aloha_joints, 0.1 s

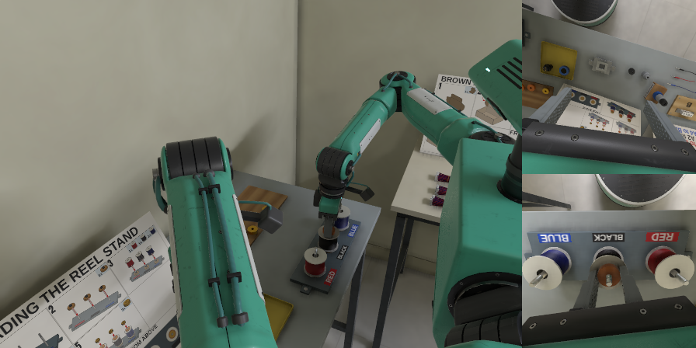R joints 93 58 -104 135 -97 80 -107, 404 -226 885, 0 1 -100, -8 100 1, 32. L joints 136 57 -109 114 120 -99 55, 464 285 1168, 0 0 -100, 0 100 0, 110. Torso joints 587. Base. Camera 228 643 1644, 33 -77 -55, -93 -37 -3
[2.374, 0.990, -1.906, 1.985, 2.098, -1.723, 0.962, 1.00, 1.628, 1.011, -1.815, 2.352, -1.694, 1.403, -1.873, 0.29, 0.587, 0.000, 0.000, 0.000]

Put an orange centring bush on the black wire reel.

[2.374, 0.990, -1.906, 1.985, 2.098, -1.723, 0.962, 1.00, 1.628, 1.014, -1.814, 2.353, -1.693, 1.404, -1.874, 0.44, 0.587, 0.000, 0.000, 0.000]
